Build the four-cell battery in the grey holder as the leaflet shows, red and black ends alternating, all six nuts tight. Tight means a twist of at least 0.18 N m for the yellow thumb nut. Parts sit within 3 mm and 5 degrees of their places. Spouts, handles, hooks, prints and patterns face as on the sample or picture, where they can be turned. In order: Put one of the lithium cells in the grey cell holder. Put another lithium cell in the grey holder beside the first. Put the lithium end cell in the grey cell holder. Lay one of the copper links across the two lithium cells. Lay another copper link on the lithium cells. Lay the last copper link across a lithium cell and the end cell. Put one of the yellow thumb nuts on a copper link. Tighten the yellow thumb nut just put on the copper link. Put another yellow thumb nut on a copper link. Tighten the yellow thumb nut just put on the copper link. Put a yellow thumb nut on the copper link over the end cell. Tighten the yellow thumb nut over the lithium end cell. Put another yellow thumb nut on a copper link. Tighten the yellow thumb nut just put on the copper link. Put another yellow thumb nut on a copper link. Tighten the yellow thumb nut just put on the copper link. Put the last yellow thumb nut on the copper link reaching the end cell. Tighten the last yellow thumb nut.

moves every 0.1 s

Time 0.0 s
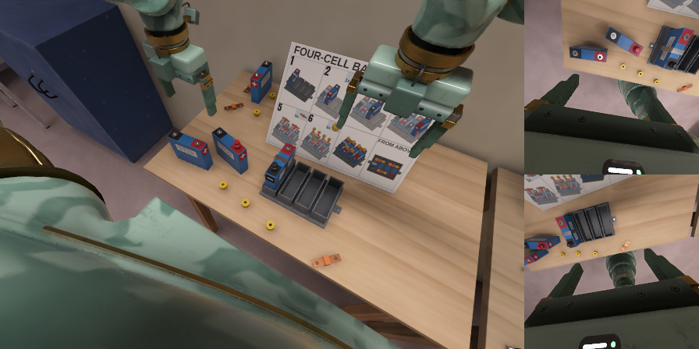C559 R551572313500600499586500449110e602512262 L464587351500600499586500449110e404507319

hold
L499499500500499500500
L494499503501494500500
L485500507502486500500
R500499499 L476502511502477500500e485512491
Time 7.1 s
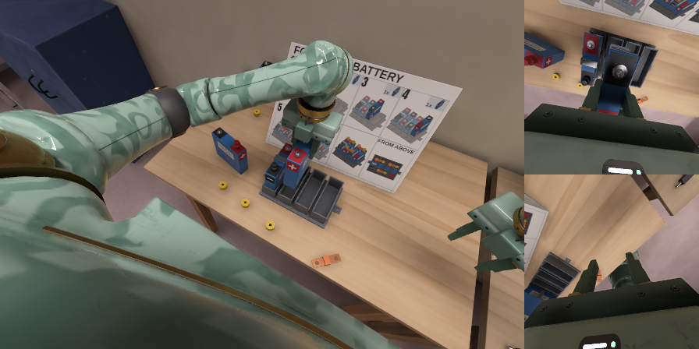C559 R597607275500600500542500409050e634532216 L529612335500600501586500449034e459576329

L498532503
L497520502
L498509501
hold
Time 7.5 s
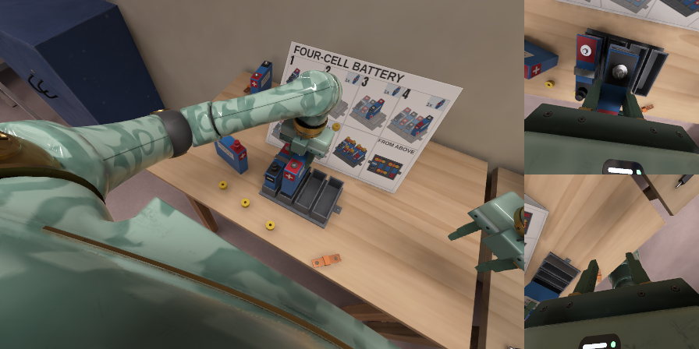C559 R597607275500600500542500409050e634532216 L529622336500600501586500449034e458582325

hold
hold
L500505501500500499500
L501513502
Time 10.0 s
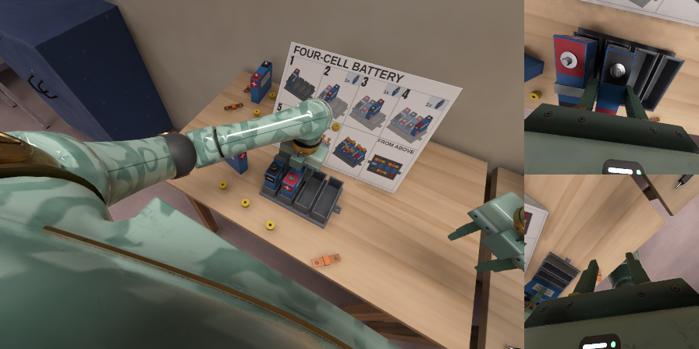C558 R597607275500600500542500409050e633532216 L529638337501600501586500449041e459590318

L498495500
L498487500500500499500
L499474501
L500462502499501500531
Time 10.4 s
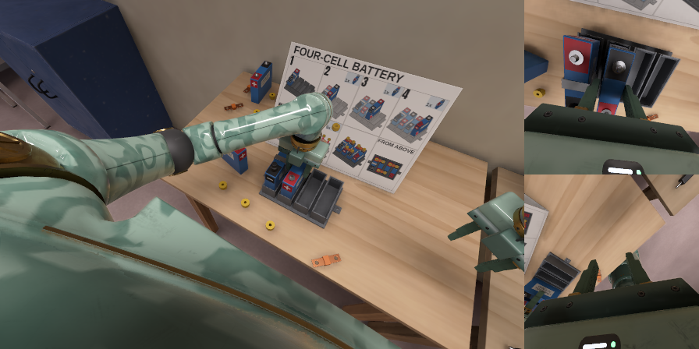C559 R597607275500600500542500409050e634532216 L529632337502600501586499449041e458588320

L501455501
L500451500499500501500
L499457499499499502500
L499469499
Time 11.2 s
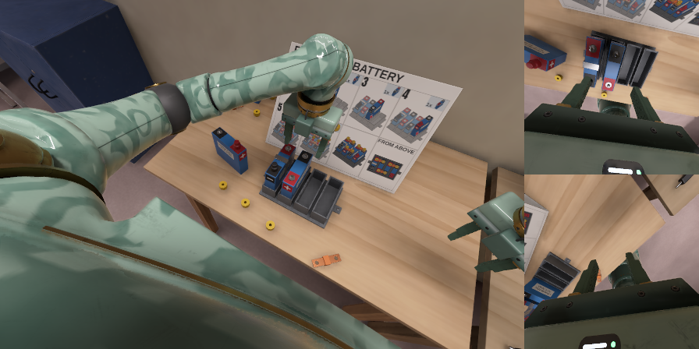C559 R597607275500600500542500409050e634532216 L529609337500600500586500449072e459573331

B500501499
B499505494
B499513485
B498523474
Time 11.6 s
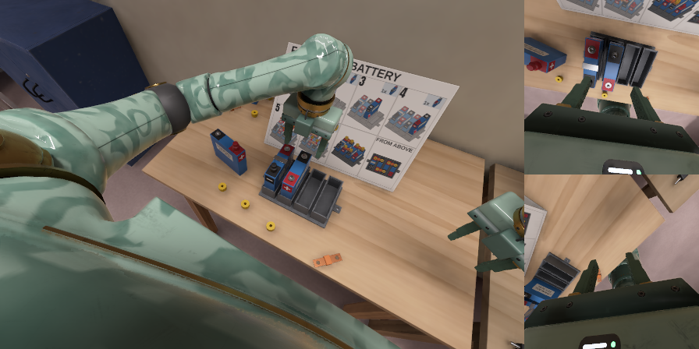C558 R597607275500600500542500409050e634532217 L528609337500600500586500449072e459573331

B498532464
B497539455
B497544449
B497549443
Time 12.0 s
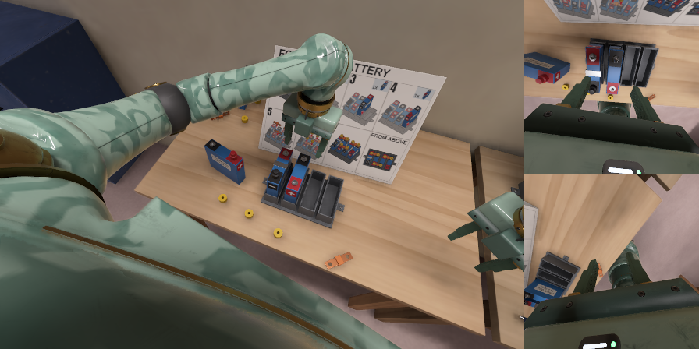C558 R597607275500600500542500409050e636532218 L529609337500600500586500449072e459573330

B498552439
B498554437
B497554438
B497552440
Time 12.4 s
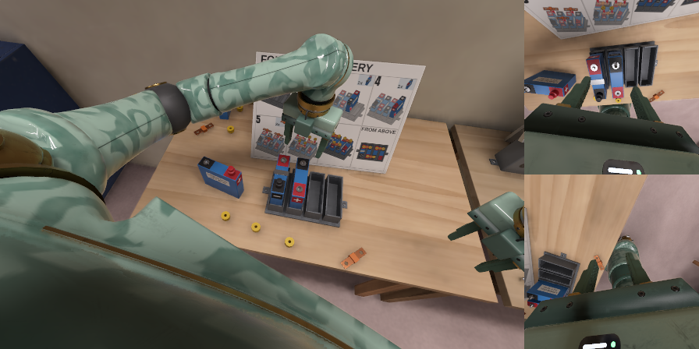C559 R597607275500600500542500409050e637532218 L529609337500600500586500449072e460573329

B497549444
B497544450
L501500500 B498537457
B498530466
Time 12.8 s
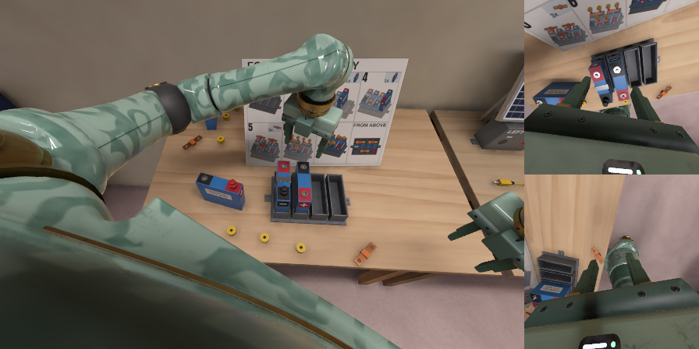C559 R598607275501600500542500409050e636532217 L529609337500600500586500449072e460573330

B498521476
B499512486
hold
hold
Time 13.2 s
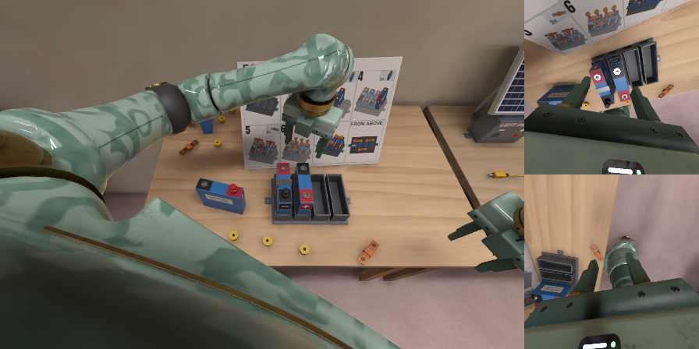C559 R597607275500600500542500409050e634532216 L529609337500600500586500449072e460573331

hold
hold
hold
L491499506500498500500
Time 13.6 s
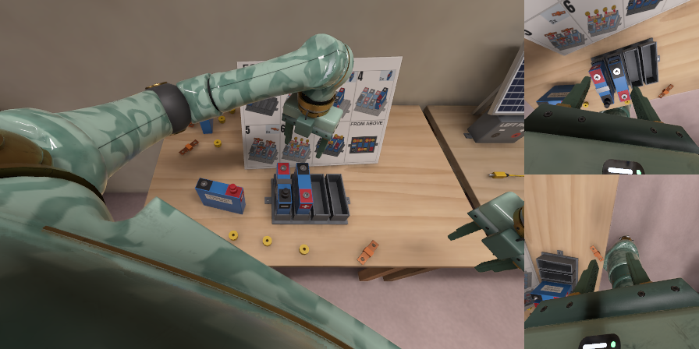C559 R597607275500600500542500409050e634532216 L529609337500600500586500449072e459573331

L481498513500497500500
L468496521501495500500
L457495529502493500500e462496502
L451494533502491500500e459496499
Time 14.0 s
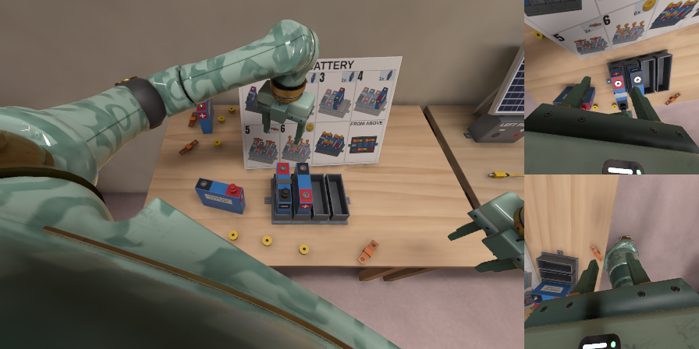C559 R597607275500600500542500409050e634532216 L514607348500600501590501457072e447571332

L449495535502491500500e459494497
L448494537504491500500e460493495
L448495537504491500500e463494493
L449495536505491500500e466494492
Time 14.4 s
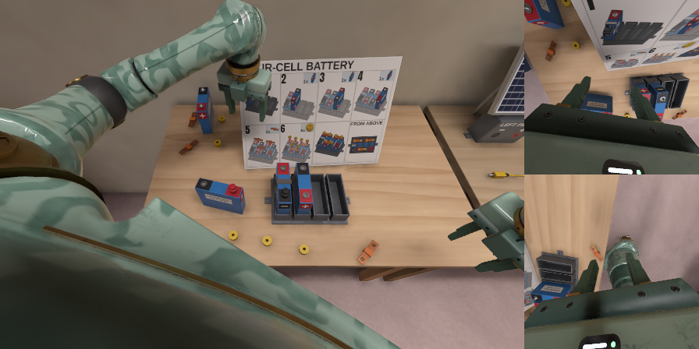C558 R597607275500600500542500409050e634532216 L491605364500600506595502470072e430569330

L449495537505490500500e470493491
L450496539505489500500e475494491
L451498541505489500500e480495492
L454502544505488499500e488499495
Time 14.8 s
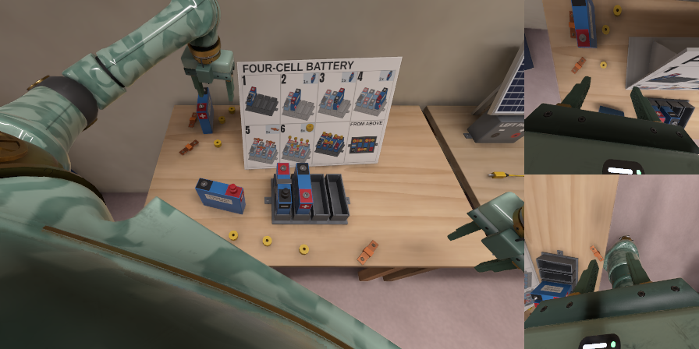C558 R597607275500600500542500409050e634532216 L470604381499599513599503486072e419566327

L459506547506487499500
L466513549505488499500
L472519550504490499500
L479527543504492499500
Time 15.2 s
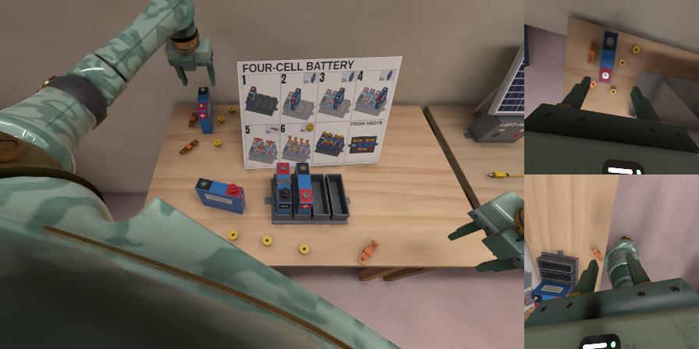C559 R597607275500600500542500409050e634532216 L455610402499598518600500503072e422567328

L486530533503494500500
L493527519502497500500
L498521507
L501512501
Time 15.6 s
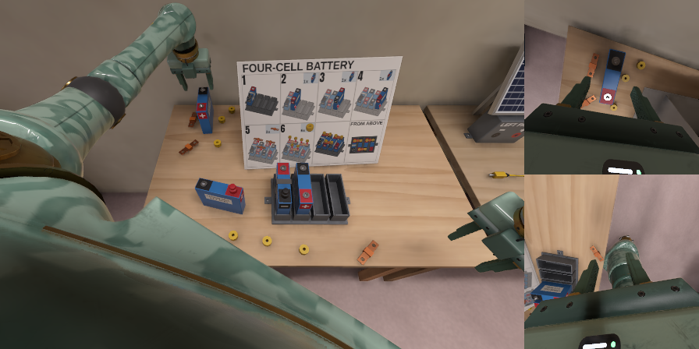C559 R597607275500600500542500409050e634532216 L452621409499598520600500507072e429569330

hold
hold
hold
hold
hold
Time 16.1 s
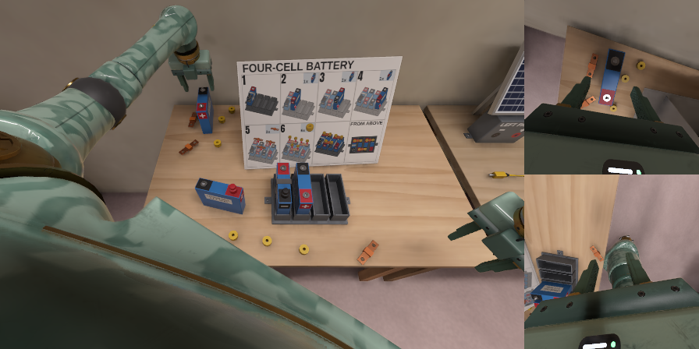C559 R597607275500600500542500409050e634532216 L453621409499598521600500507072e429569330

L499512501500499500500
L499524502
L501531501501499500500
L500531500
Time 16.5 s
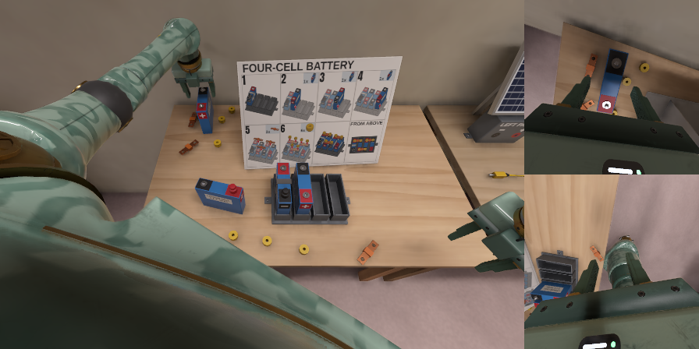C559 R597607275500600500542500409050e634532216 L453630410499598521600500508072e432571329

L500528499
L499522499
L500512500
L500503500
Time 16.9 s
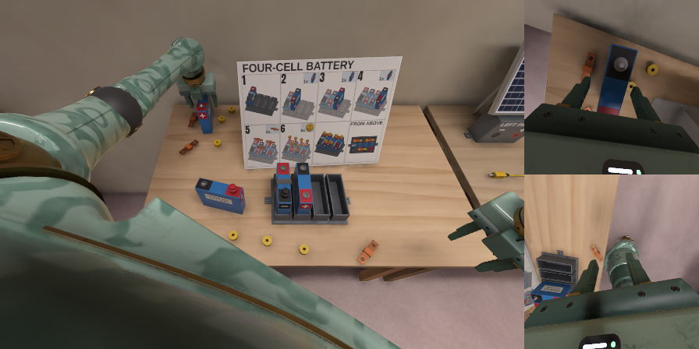C559 R597607275500600500542500409050e634532216 L453639410499598521600500509072e436573329

hold
L500499499500500500460
L500499500500500500460
L500500500500500500460
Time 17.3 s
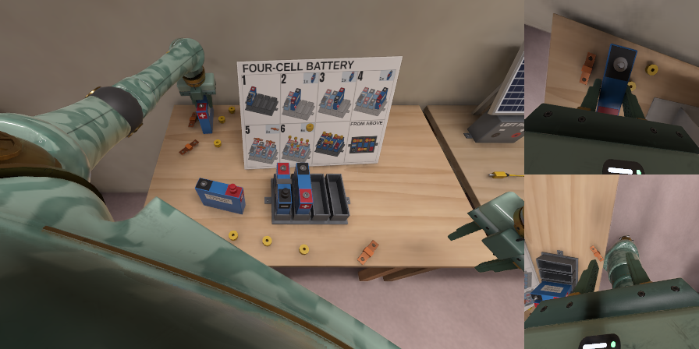C558 R597607275500600500542500409050e634532216 L453639410499598521600500509034e436573329

L500500500500500500490
L500499500500500500490
L500499500500500500490
hold
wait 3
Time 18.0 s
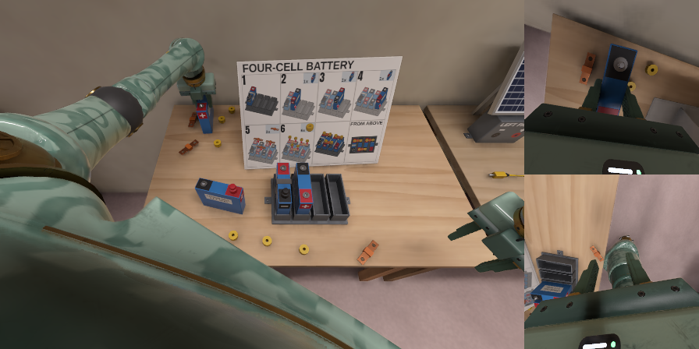C559 R597607275500600500542500409050e634532216 L453639410499598521600500509034e436573329

L500490500
L500480498500501501500
L503468491500506501500
L507460480499513502500
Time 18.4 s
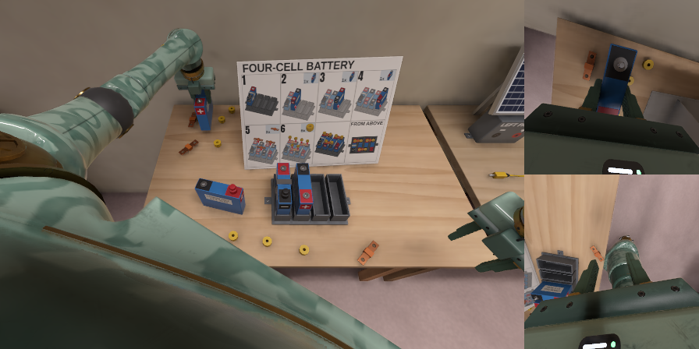C559 R597607275500600500542500409050e634532215 L453631407498598520600501502034e432573328

L510459469499520503500
L513462460498526504500
L516468454496530505500
L518470452495531505500
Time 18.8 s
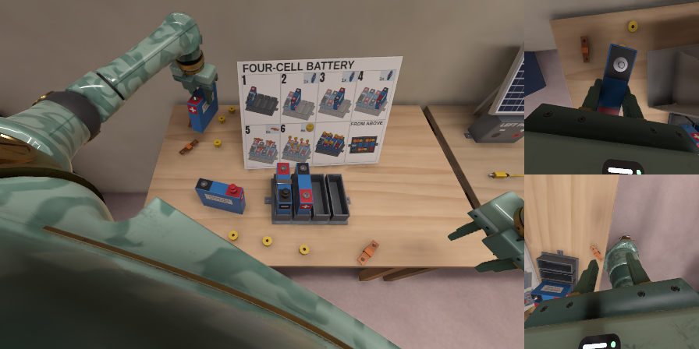C559 R597607275500600500542500409050e634532216 L459617389498599516593507464034e419571323

L519472452495532504500
L520473453495532503500
L523475454494533503500
L526475458494534502500
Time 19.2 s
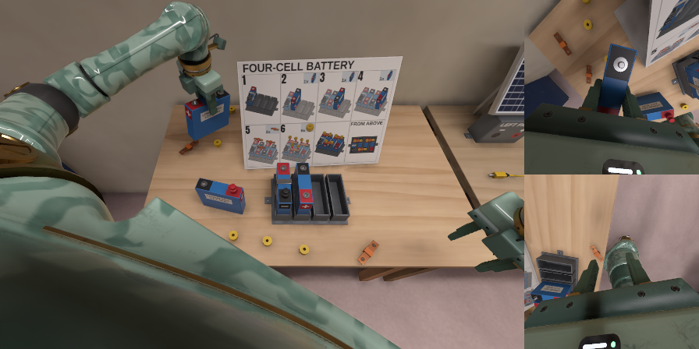C559 R597607275500600500542500409050e634532216 L468608369499600508565507424034e412566322

L531478463494536502500
L536481467494536501500
L541484472494537500500
L544485476495537499500
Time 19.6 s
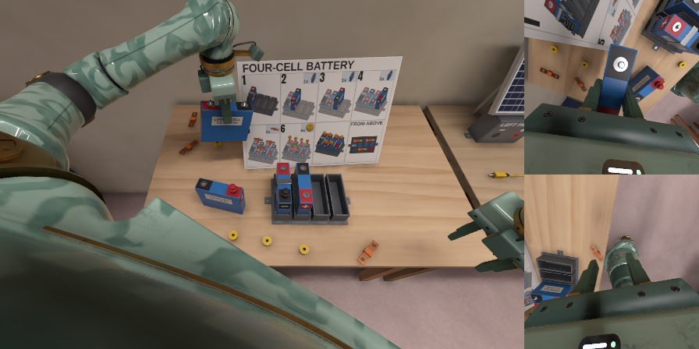C559 R597607275500600500542500409050e634532216 L484601356499600499516499401034e419565327

L547487478495537498500
L547489480496537498500e539500514
L547490481496536497500e539496514
L547491482495536497500e539493513
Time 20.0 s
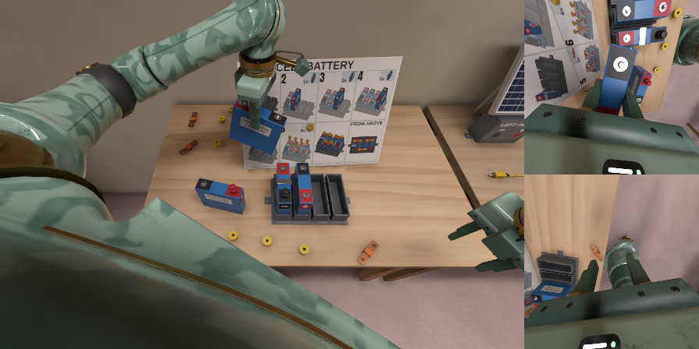C559 R597607275500600500542500409050e634532216 L504598348500600493461493408034e435565333

L547494482496536497500e541495509
L547495482496536496500e542497505
L546496482496536495500e542498502
L545497482496536495500e541497500
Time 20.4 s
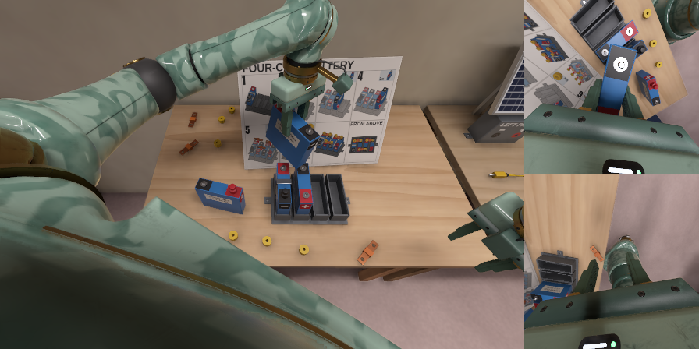C559 R597607275500600500542500409050e634532216 L524598341500599487419492442034e454564336

L545499481496536494500e543502495
L544502481497534494500e542505491
L539508481497530494500e536507489
L531514481497525495500e530512486
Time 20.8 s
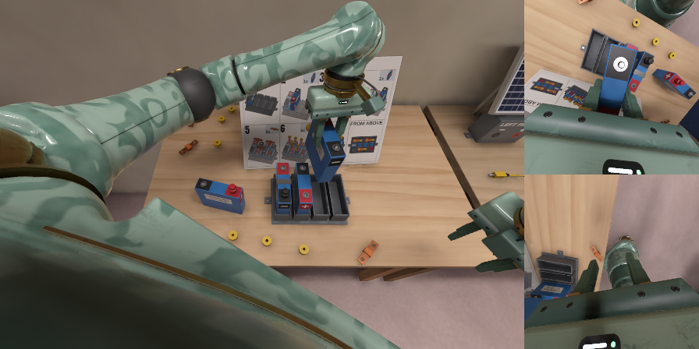C559 R597607275500600500542500409050e633532216 L542601333500598482401498488034e471566332

L520524482498517497500e520521482
L511532484499509498500e510526480
L502537485e501528481
L497536488498500500500e496526483
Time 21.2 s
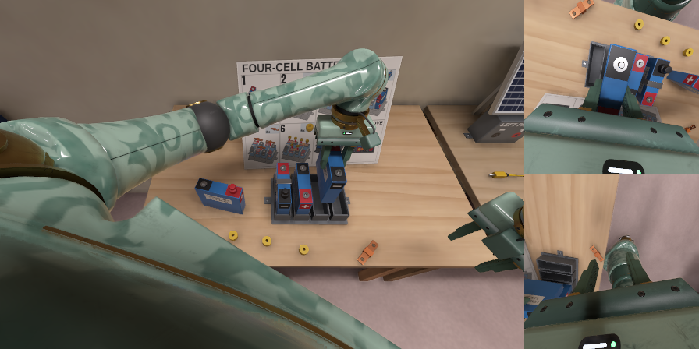C559 R597607275500600500542500409050e634532216 L546616327500598481400500501034e477577324

L496528493e496519487
L497518497e497511491
L498507499e498504496
Le499500500
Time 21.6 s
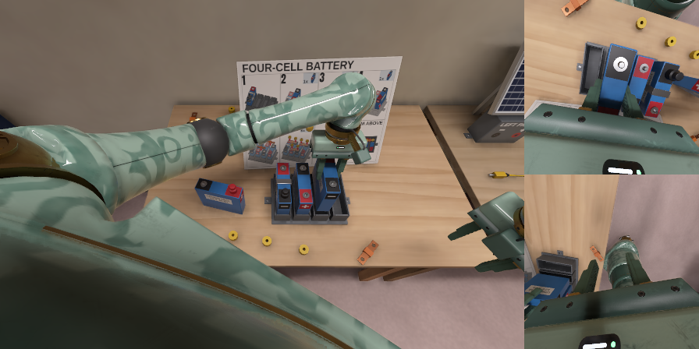C559 R597607275500600500542500409050e634532216 L545624326500598480400500500034e476583320

hold
hold
L500503499500499500500
L499510498
L499514498500499499500
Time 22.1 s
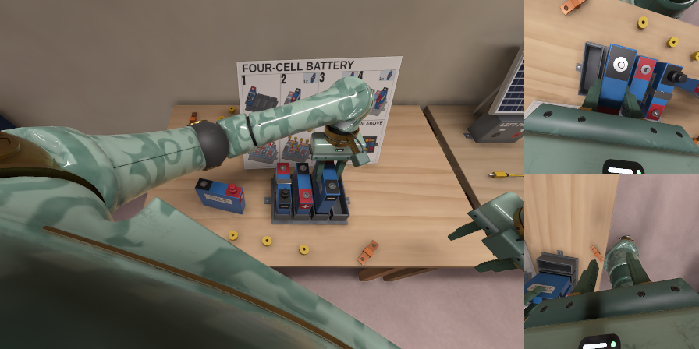C559 R597607275500600500542500409050e634532216 L545626326500598479400500499034e476584318

L499515499
L499518499
L500518500
L499514500
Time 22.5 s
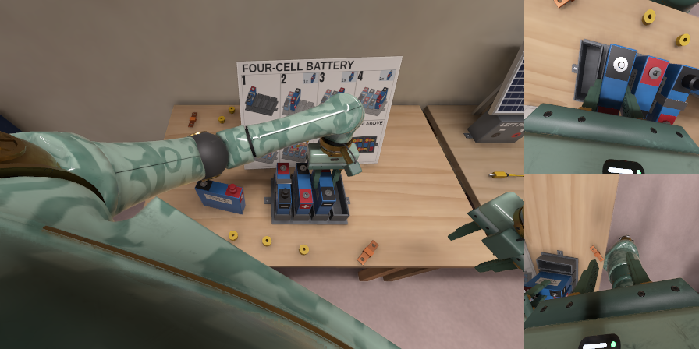C559 R597607275500600500542500409050e634532216 L545635326501598480400501499034e476588315

L499508499
L499502499
hold
hold
L500497500
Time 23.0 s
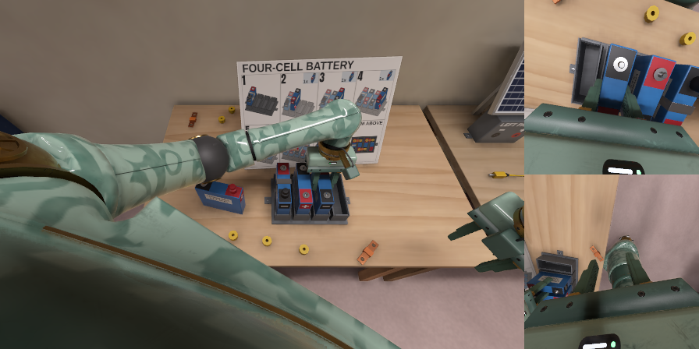C559 R597607275500600500542500409050e634532216 L545637326501598480400501499034e476589314

hold
hold
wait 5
R499501500 L499497500500500500510
R494508502500497500500 L499499499500500500507
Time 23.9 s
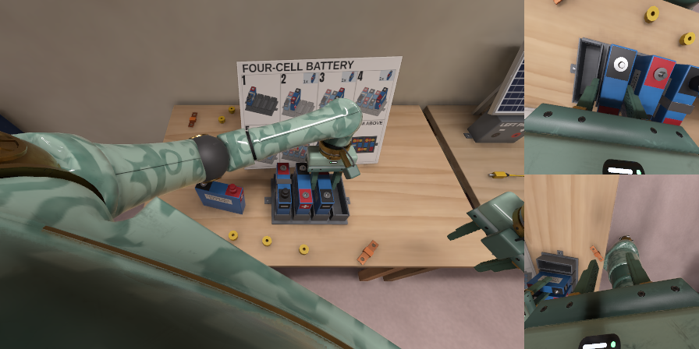C558 R597608275500600500542500409050e634532216 L546637326501598480400501499044e476589314

R487519506500494500500 L499500499
R479532512500491500500 L499492500
R472542516500488500500 L500481500
R468549517500486500500 L499470500
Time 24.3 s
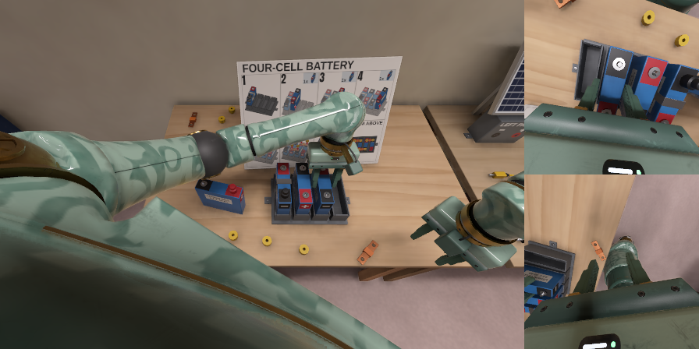C559 R587623281500600499555499417050e631539227 L545631326501598480400501499041e476587316

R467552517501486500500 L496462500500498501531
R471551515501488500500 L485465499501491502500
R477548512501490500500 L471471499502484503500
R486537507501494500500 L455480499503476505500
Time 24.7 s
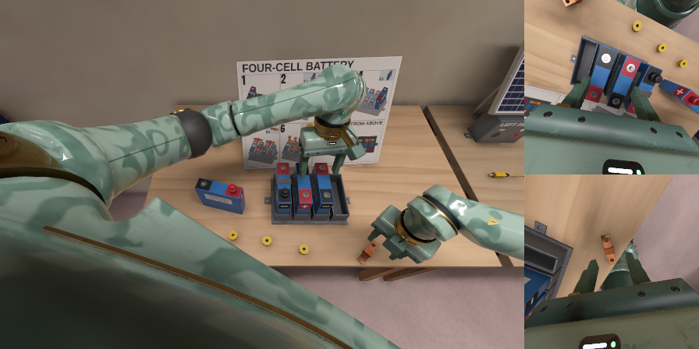C559 R576645286500600500568499427050e622553241 L537618325502599483402499482072e468581324

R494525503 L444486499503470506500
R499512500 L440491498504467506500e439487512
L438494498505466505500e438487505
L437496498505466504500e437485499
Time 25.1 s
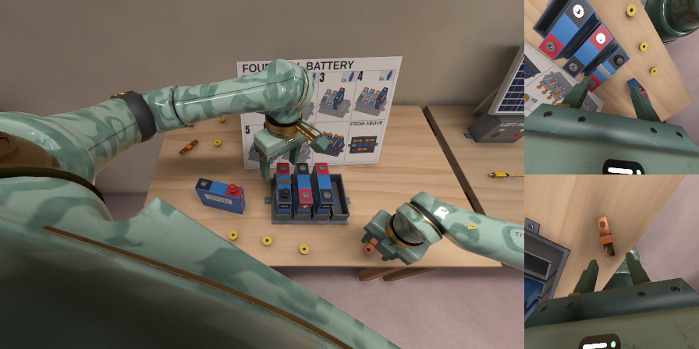C559 R576649287500600500569500427050e619557243 L511614325502600491422496437072e443576329

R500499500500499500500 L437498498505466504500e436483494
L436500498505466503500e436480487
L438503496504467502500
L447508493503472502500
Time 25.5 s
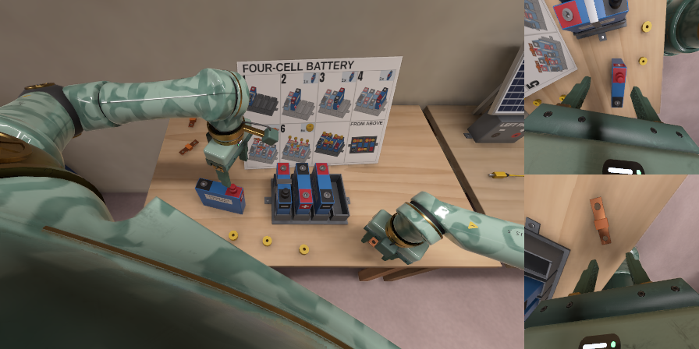C559 R576649287500600500569500428050e620557243 L485615323501600499461499408072e415568324

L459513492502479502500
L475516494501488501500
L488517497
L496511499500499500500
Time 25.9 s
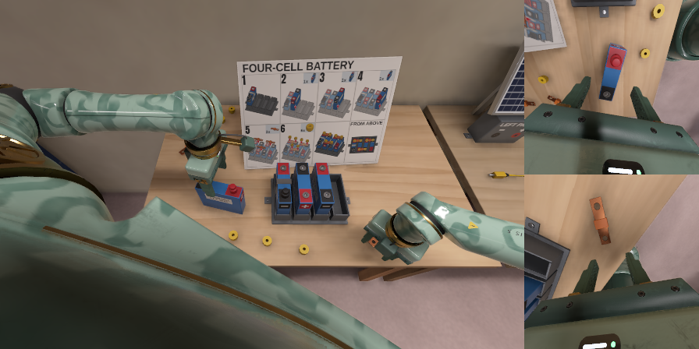C559 R576649287500600500569500428050e620557243 L476622321500600500476500403072e403563317

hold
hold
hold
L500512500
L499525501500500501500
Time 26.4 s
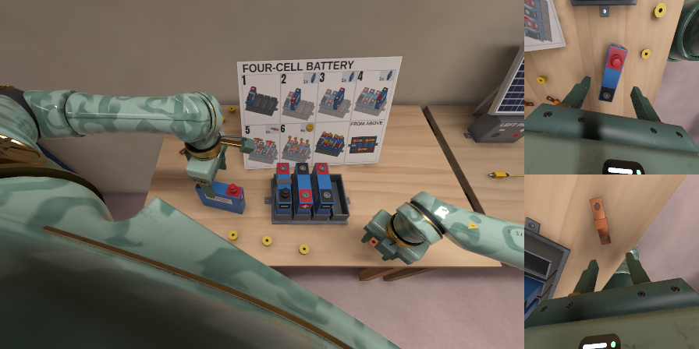C558 R576649287500600500569500428050e619557243 L476624321500600500476500403072e403564316

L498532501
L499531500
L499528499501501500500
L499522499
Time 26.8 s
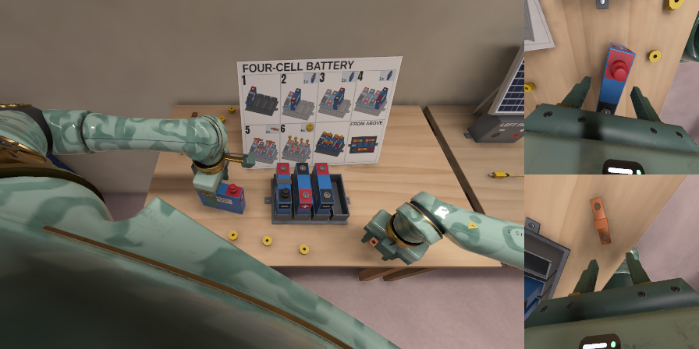C559 R576649287500600500569500428050e620557243 L475637322500600500476500403072e405570314

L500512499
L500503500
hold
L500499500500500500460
